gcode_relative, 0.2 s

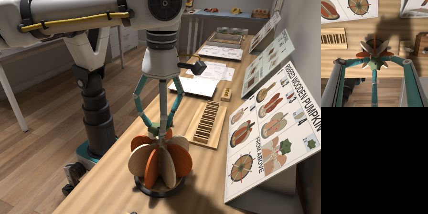R 561 -309 983, -1 0 -100, -43 -91 0, 40, tips 0 -22 199, 24 15 199, -25 15 199. Camera 757 -675 1303, -40 75 -53, 88 48 1

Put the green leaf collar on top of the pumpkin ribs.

G91 G1 X0.2 Y0.3 Z-4.6 A0.0 B0.0 C0.2 S25.0
